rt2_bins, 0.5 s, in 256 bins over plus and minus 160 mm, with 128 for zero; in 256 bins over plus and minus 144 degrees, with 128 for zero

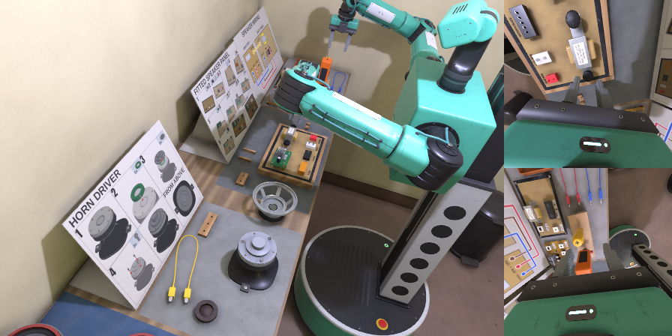R 403 -521 256, -1 0 -100, -100 -2 1, 58. L 477 -157 88, 1 0 -100, 91 -42 1, 31. Base. Camera 371 1124 950, 14 -73 -67, -95 -29 12

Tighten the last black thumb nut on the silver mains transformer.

0 128 128 128 128 128 128 121 128 128 104 128 128 128 183 128 128 128
